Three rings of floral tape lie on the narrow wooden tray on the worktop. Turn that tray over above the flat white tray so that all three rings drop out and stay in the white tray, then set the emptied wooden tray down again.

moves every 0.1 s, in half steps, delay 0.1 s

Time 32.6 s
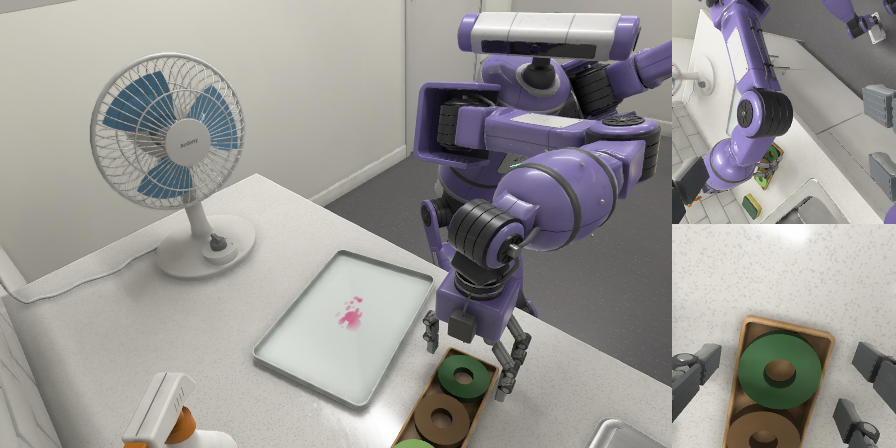C535 R534647354500600500582500442106e602588405 L649549403437575519577563509128e701551460

R500528500
R500516500
R500506500
hold
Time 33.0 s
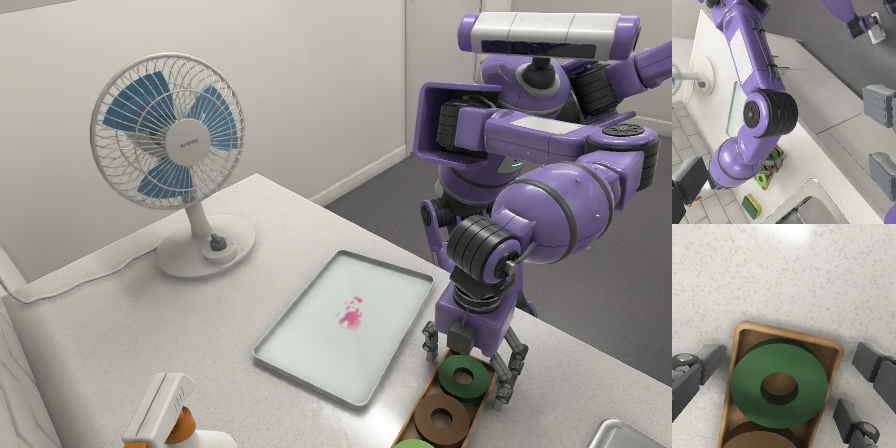C535 R534652354500600500582500442106e602591404 L649549403437575519577563509128e701551460

hold
R500500500500500500467
hold
hold
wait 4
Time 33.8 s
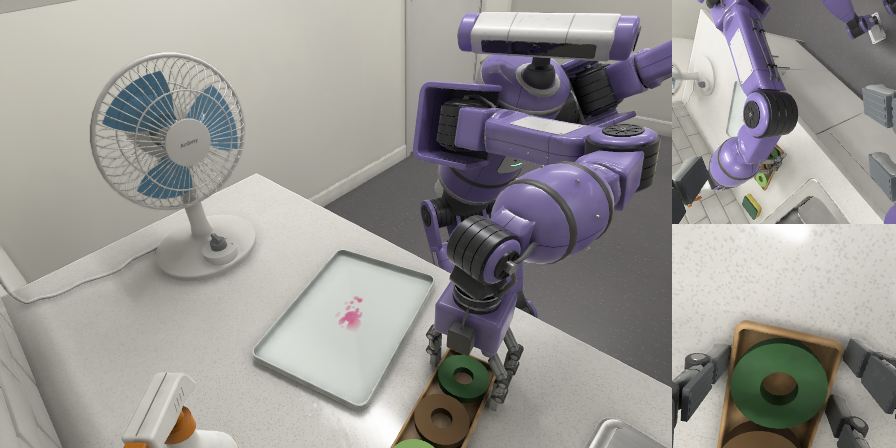C535 R534652354500600500582500442085e602591404 L649549404437575519577563509128e701551460

hold
hold
hold
R495480503501498502500
R488458508503496505500
